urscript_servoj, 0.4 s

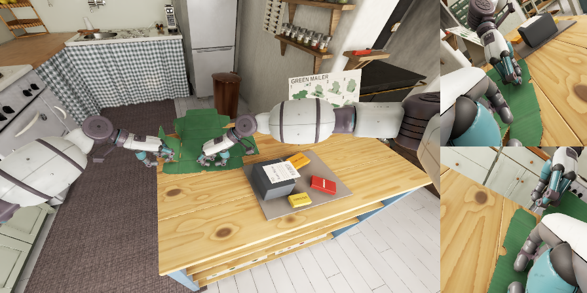R joints 109 50 -103 104 106 -34 -40, 667 -85 0, 2 10 -99, 19 98 11, 8, tips 24 39 130, 26 80 134, 9 54 91. L joints 78 46 -55 95 105 -64 -58, 699 120 39, 1 -23 -97, -1 97 -23, 13, tips 24 -35 134, 26 -82 135, 9 -55 93. Torso joints 417. Base. Head -13 45. Camera 220 -18 571, 69 -16 -71, -22 -97 0
servoj([1.8973, 0.8718, -1.7910, 1.8163, 1.8414, -0.5979, -0.6911]) # right
rq_move(238) # right
set_thumb([0.024, 0.039, 0.130]) # right
set_index([0.026, 0.080, 0.134]) # right
set_middle([0.009, 0.054, 0.091]) # right
servoj([1.3649, 0.8087, -0.9603, 1.6602, 1.8241, -1.1214, -1.0154]) # left
rq_move(227) # left
set_thumb([0.024, -0.035, 0.134]) # left
set_index([0.026, -0.082, 0.135]) # left
set_middle([0.009, -0.055, 0.093]) # left
set_torso([0.417])
set_base([0.000, 0.000, 0.0000])
set_head([-0.2255, 0.7902])

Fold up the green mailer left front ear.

servoj([1.8791, 0.8668, -1.7882, 1.8021, 1.8521, -0.5897, -0.7140]) # right
rq_move(230) # right
set_thumb([0.024, 0.036, 0.133]) # right
set_index([0.025, 0.082, 0.135]) # right
servoj([1.3447, 0.7981, -0.9610, 1.6355, 1.8191, -1.1144, -1.0443]) # left
set_index([0.026, -0.082, 0.136]) # left
set_middle([0.009, -0.054, 0.092]) # left
set_base([0.000, 0.000, -0.0001])
